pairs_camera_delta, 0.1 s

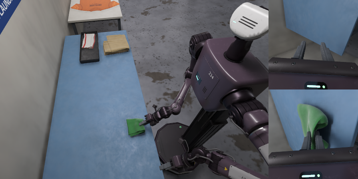R 53 260 1134, -76 49 42, 62 38 69, 10. L 158 407 794, -70 53 49, 69 32 64, 40. Base. Camera 1105, 0 -60 -80

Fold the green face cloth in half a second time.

R: position x=+8 y=+3 z=+5 rotation rx=-0.4 ry=-1.2 rz=+0.9 grip=-4 | L: position x=+0 y=+0 z=+0 | base forward=+0 left=+0 turn_left=+0.0
